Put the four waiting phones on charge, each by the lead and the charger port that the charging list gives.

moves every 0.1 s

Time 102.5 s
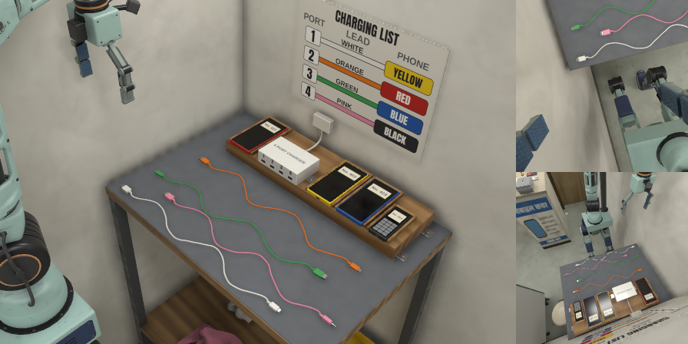C539 R421657507500600500572499431138e395592423

hold
B505498500
B515493500
B523489500
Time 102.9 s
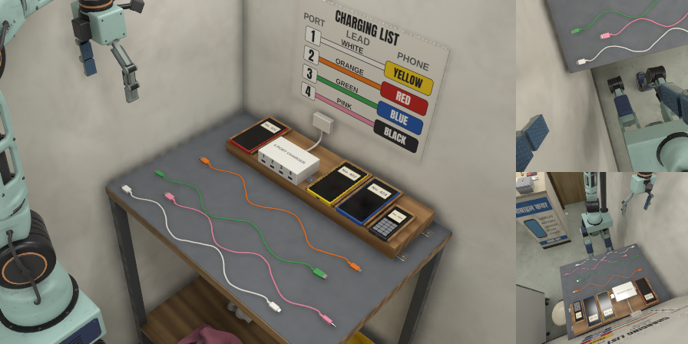C539 R423657508501600500572499431138e398592424

B523490500
B513495500
hold
hold
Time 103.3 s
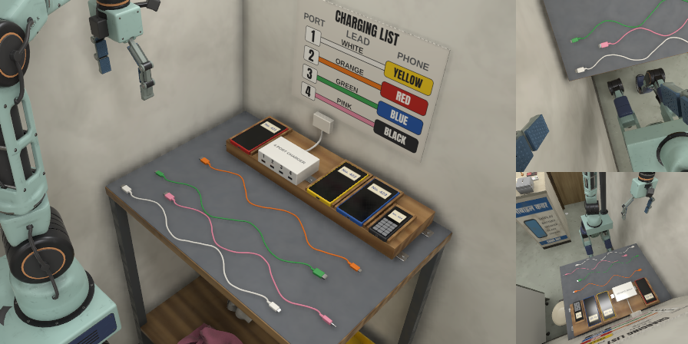C539 R430657511500600500572500431138e404592427

hold
hold
hold
R503503504501495500460
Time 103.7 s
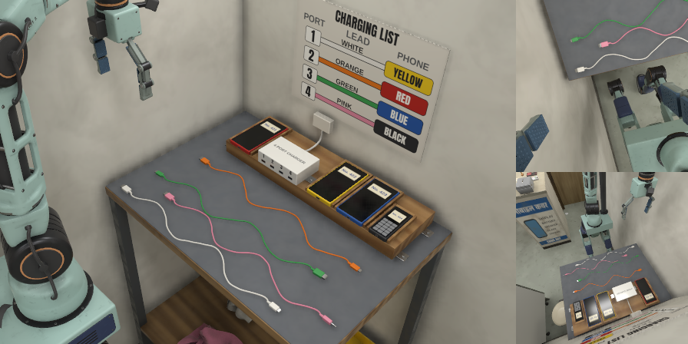C539 R430657511500600500573500431138e404592427

R507508508501490500460
R512514514501486499460
R515519519502483499460
R518524523502481499460
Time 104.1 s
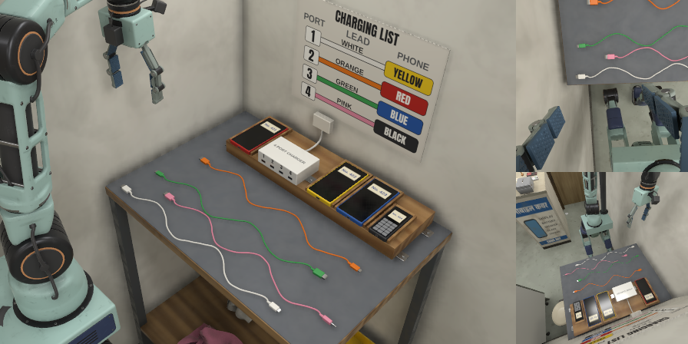C539 R436664518501600502587500450096e410593431

R521528525503481499460
R521529526503482499460
R521530525503482499466
R520531525503482499500
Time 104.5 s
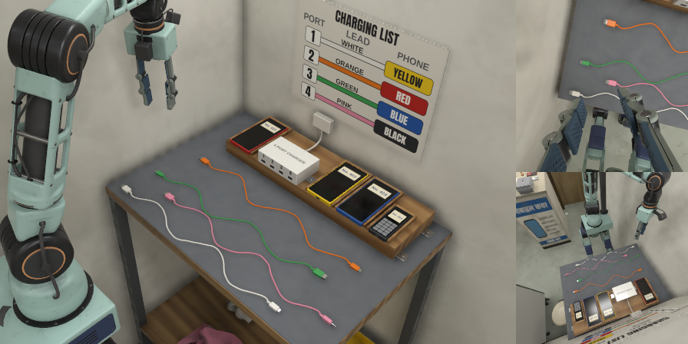C539 R445677529501600505597501477040e423596439

R520533524503481499500
R519534523503481499500
R518533522504482499500
R518534522504482500500
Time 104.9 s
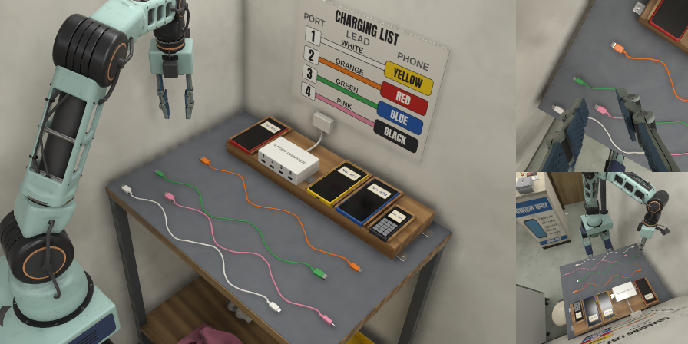C539 R454692539499600509600500505040e435603447

R518536521503482500500e530520517
R517537520503482500500e530522516
R516537519503481500500
R515537518503481500500
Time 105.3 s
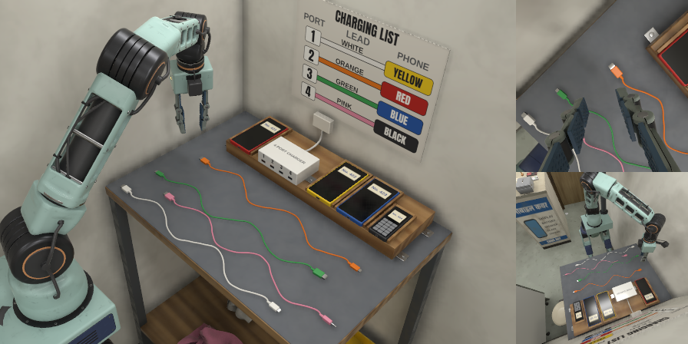C539 R461709548495599512594501534040e449613455

R514538518503482500500
R513535515503482500500
R510529512503483501500
R507521508502486501500
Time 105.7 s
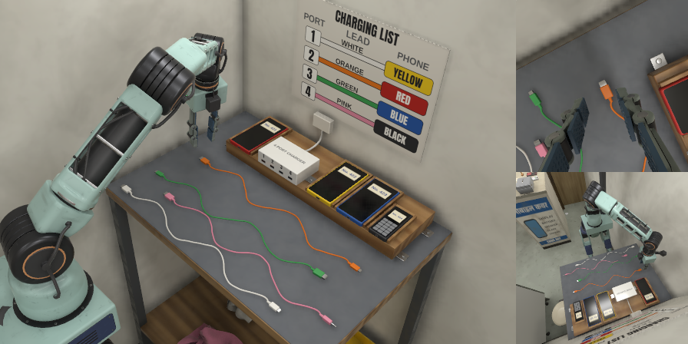C539 R466723554490599513582501558040e459625462

R505514505502489500500
R502506503501494500500
R501501501
hold
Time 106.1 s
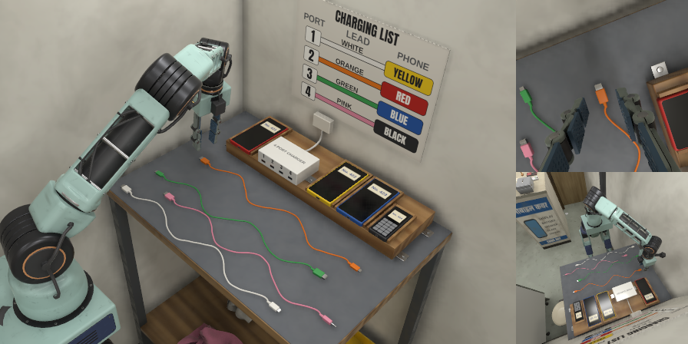C539 R467726555489599513577500564040e461628464

hold
R501511497501496500487
R502521495501492500500
R503524495500494500500
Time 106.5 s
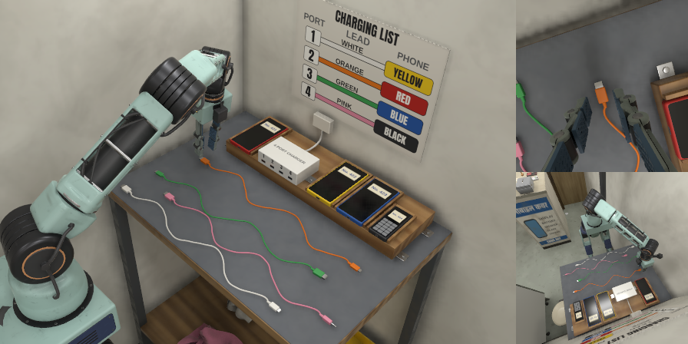C539 R467730554488598513573500568033e463630463

R501521497500497500500
R500517498
R500513500
R500511500
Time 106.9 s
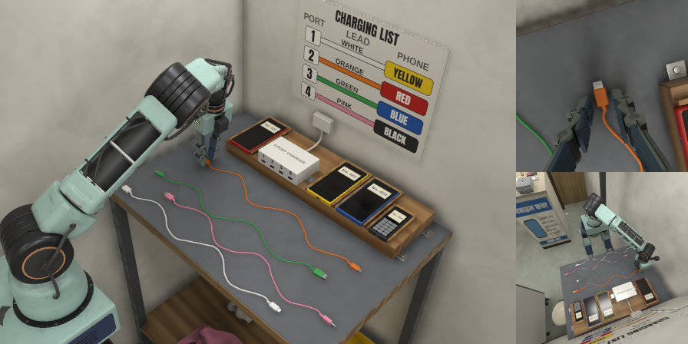C539 R467739553488598513571500570027e465633464

R500509500
R500505500
hold
hold
R500503500500500500490
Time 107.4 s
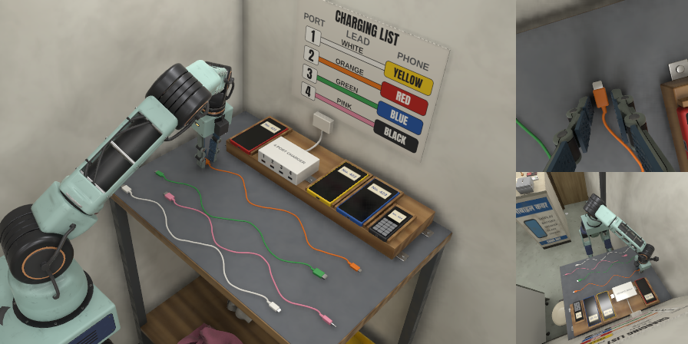C539 R468740553488598513571500570027e465634465

R500503500500500500490
R500503500500500500490
R500502501500500500491
R500502501500500500492
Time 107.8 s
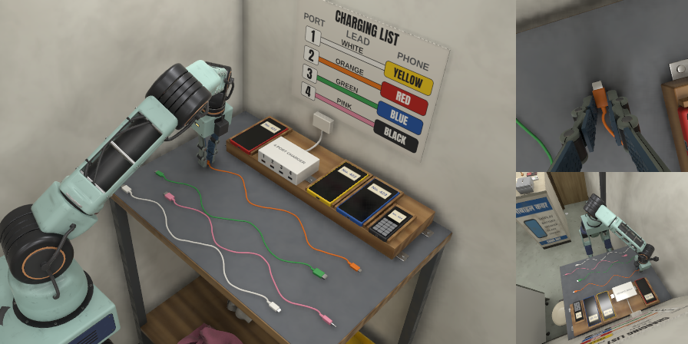C539 R467740553488598513571500570016e465634465

R500502501500500500492
R500502501500500500492
hold
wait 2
R500496500
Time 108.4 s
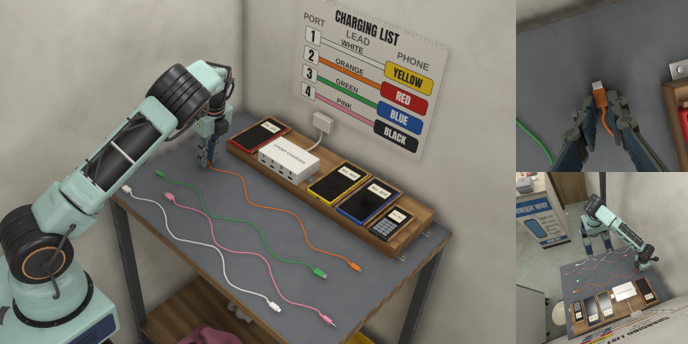C539 R467740553488598513571500570015e465634465

R500490500500501500500
R500485500500505500500e498493495
R501484499500509500500
R502482498500513500500
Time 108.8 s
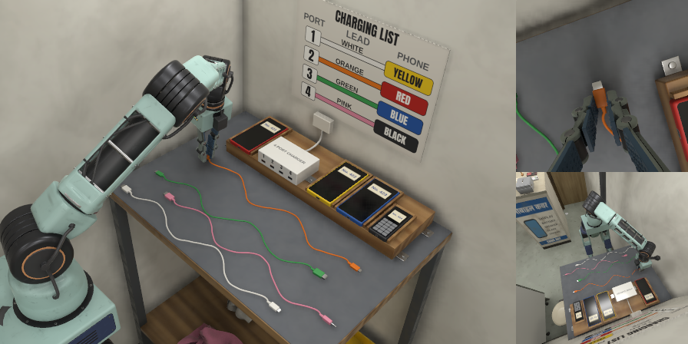C539 R468735553489598514576500565015e464631463

R503478496500517500500
R505477493500518500500
R507478491500518500500
R508480489500518500500
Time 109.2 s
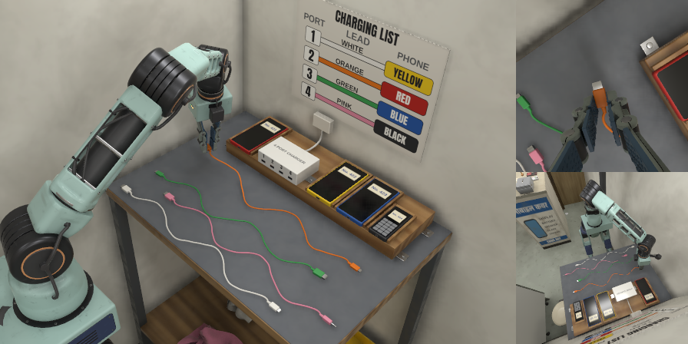C539 R469726550492598516589499545015e459622459

R508481488499518501500
R510483486499518501500
R511486484500518500500
R513489483500518500500
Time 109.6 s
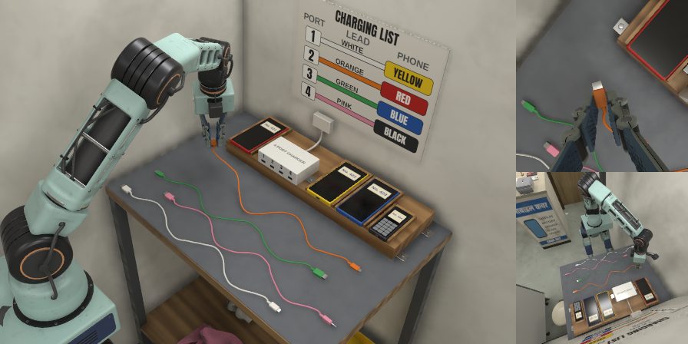C539 R474718544497598518599500515015e454615453

R514492482499518500500
R516496483499518500500
R516500482500518500500
R517503482500518500500
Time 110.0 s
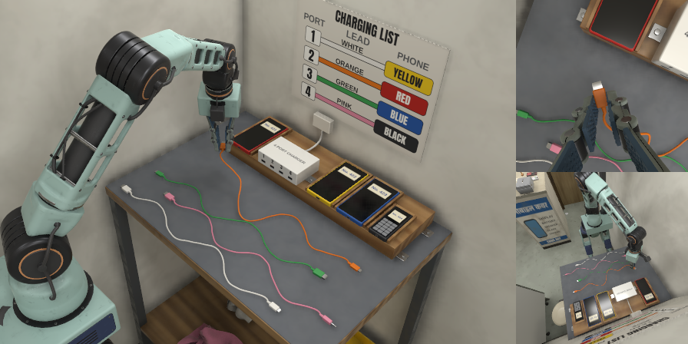C539 R480715537502598517600500491015e450611449

R517505483500518500500
R517507484500518500500
R516509484500518500500
R516510485499518500500
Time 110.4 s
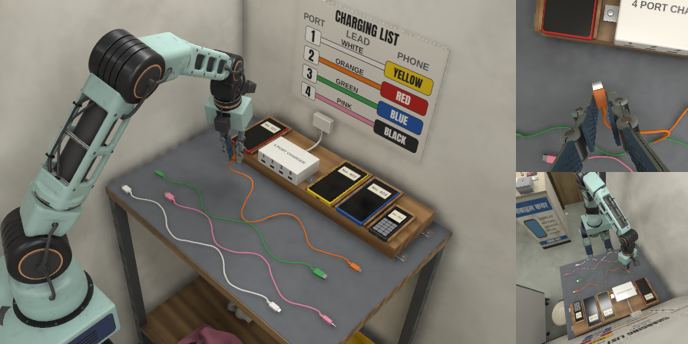C539 R488718528507598517592501461015e449609447

R516511486499518499500
R514511488500518499500e501501500
R512509489500517500500e501501500
R509506492500514500500
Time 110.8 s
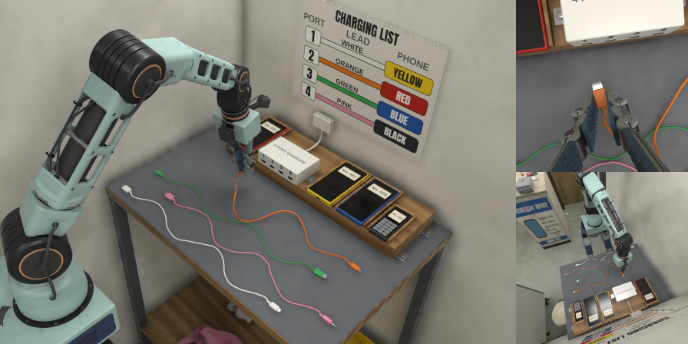C539 R494723522511598514578500437015e449609447

R505504496500511500500
R502502498
R501501499
R500500500500500500500
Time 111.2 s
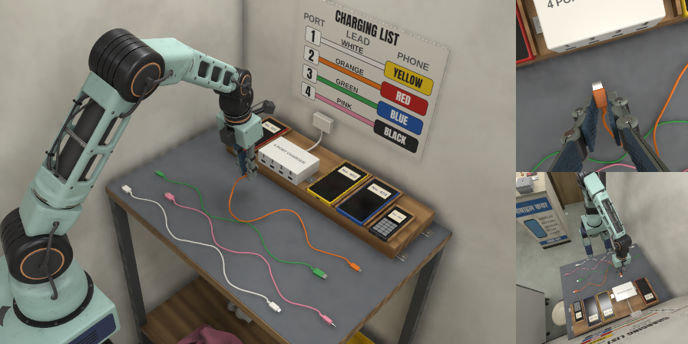C539 R496724521512598512571500430015e448609448

R500500500
R501501501
R507504506
R513507512
R513507512
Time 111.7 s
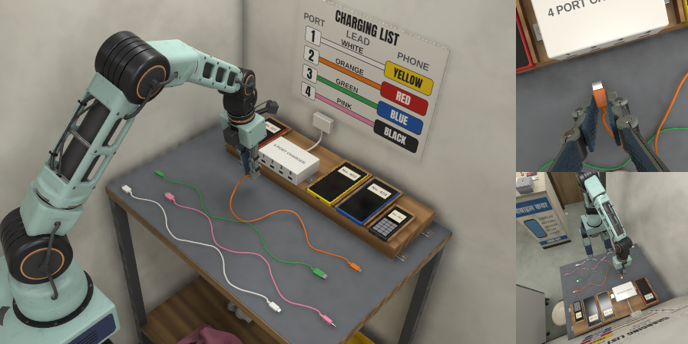C539 R499726524512599512571500430015e451612451

R510505508
R506502505
R503501503
hold
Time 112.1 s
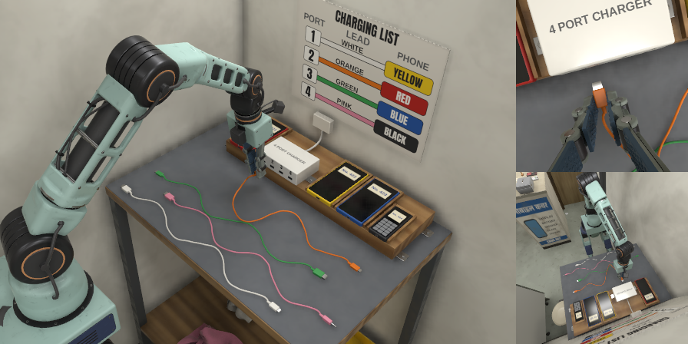C539 R502727526512598512571500430015e453615453

R500500500
hold
hold
R507501502
R513502504
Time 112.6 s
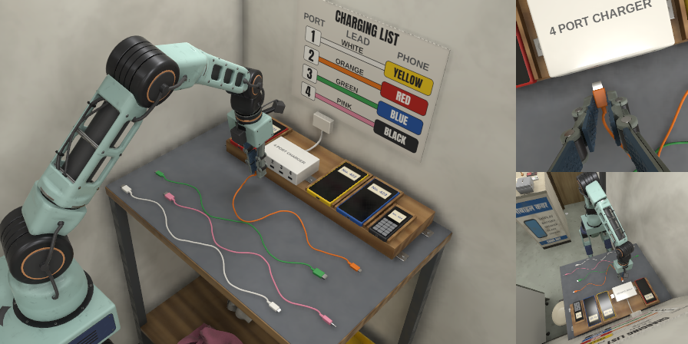C539 R503727527513598513571500430015e454615453

R512502505
R508500505
R505499506
R505500506
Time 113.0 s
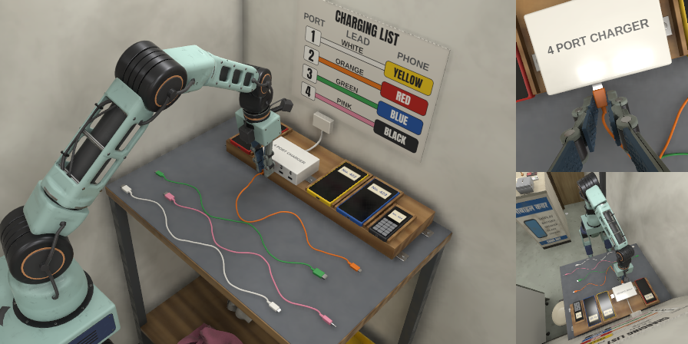C539 R507728529512599512571500429015e456618455

R508501508
R510501510
R509501509
hold
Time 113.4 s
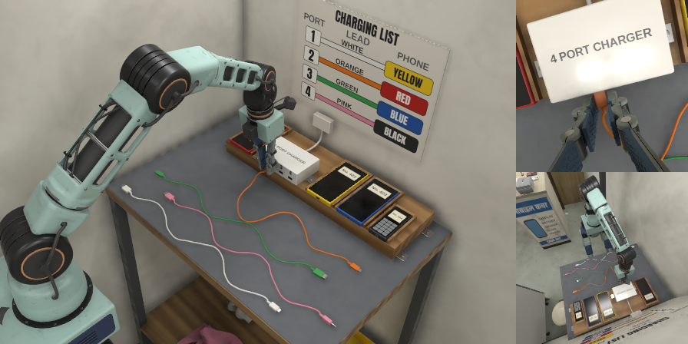C539 R508727530511599511571500429015e458620457

hold
R502501502
R498501498
R498501497
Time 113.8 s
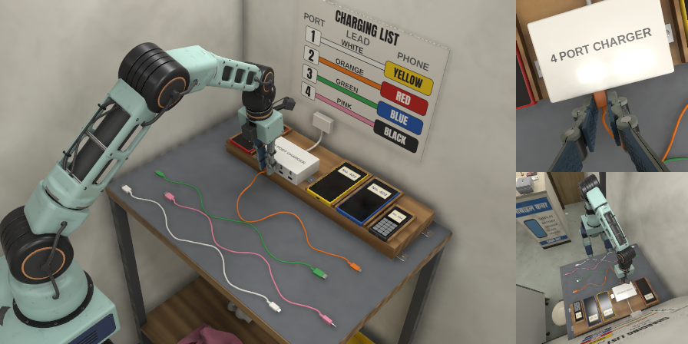C539 R508728530512598513571500429015e457619456

hold
hold
R498501498499501501510
R498501498499501501506
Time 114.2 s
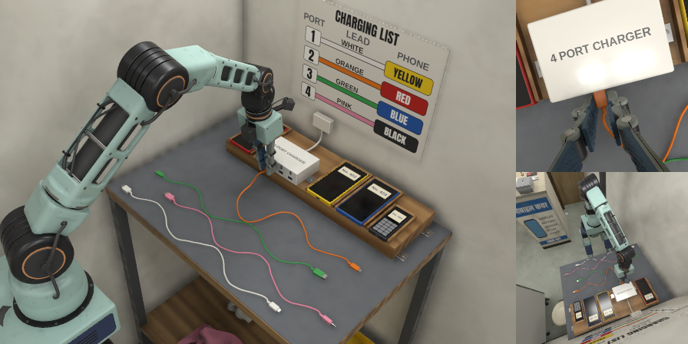C539 R508728530512598512570500429018e456619455

hold
hold
R500495500
R499486499
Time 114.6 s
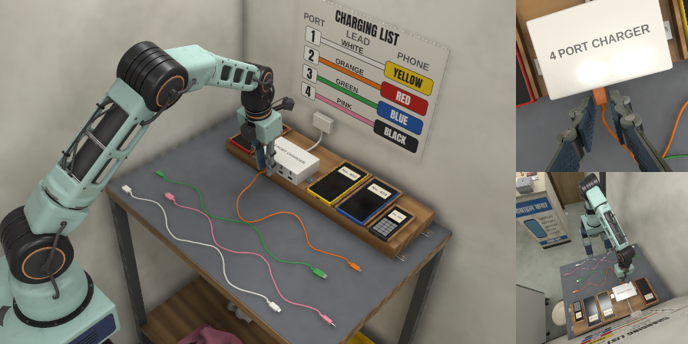C539 R507726530512599512570500429021e456618455

R499480496500502500500
R499479492500507500500
R503482484500512500519
R510483476500515500500
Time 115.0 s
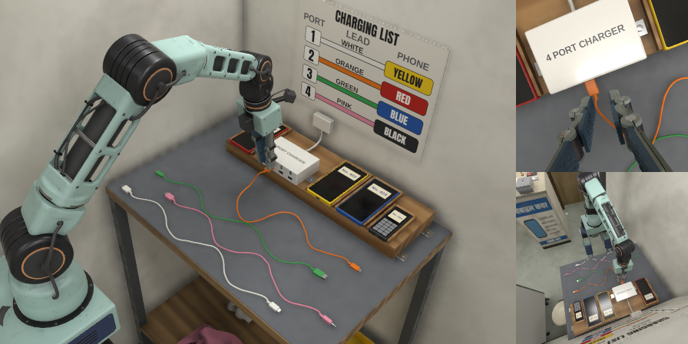C539 R508718524514598511561500420025e452614452

R517486470500518500500
R520491469500518500500
R523496469500518500500e502497489
R524498469500518500500
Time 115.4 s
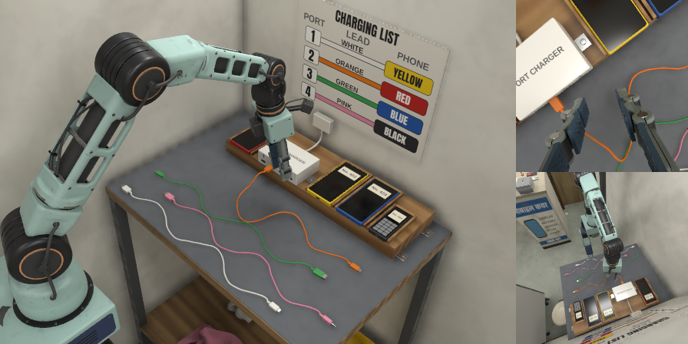C539 R517714511516598507536501407040e451610447

R524500469500518500500
R523502470500518500500
R524504469499519500500
R524505470499518500500
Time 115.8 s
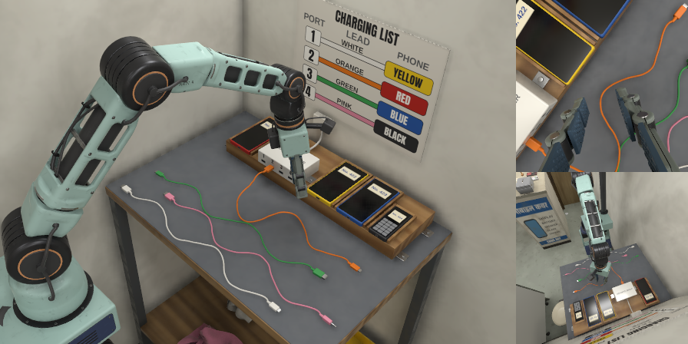C539 R526715498517598503512500401040e452611445

R524506471500518500500
R524507470500518500500
R524508470500518500500
R524508470500518500500
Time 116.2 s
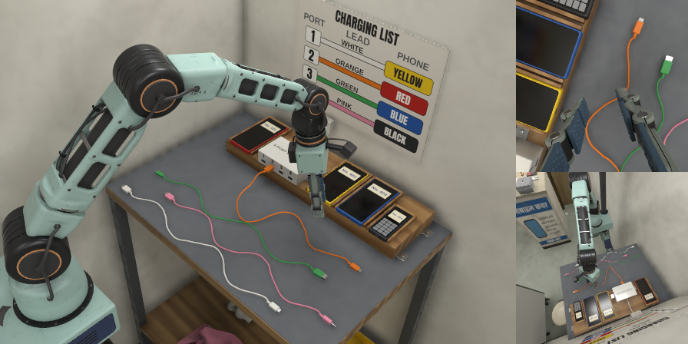C539 R538718483517599497481501402040e457614444

R523509470500518500500
R523509471500518500500
R523510470500518499500
R523510471499518499500
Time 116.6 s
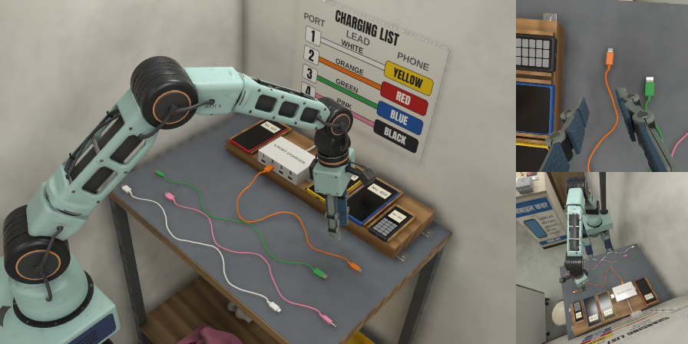C539 R548723470515599493454501411040e463618443

R521509474499518500500e516514496
R519509477500518500500e515514496
R515507480500516500500
R510505487500512500500
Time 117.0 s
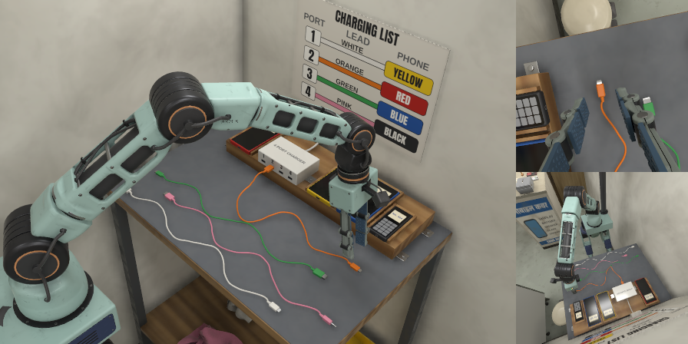C539 R555726461513599489435500424040e469625442

R506503493500508499500
R502501497
hold
hold
hold
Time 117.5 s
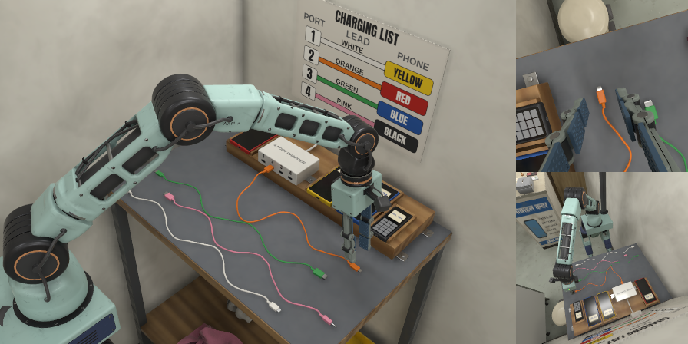C539 R557727459512599488429500429040e470626442

R499510503500500500483
R498520507
R498523507
R498520504
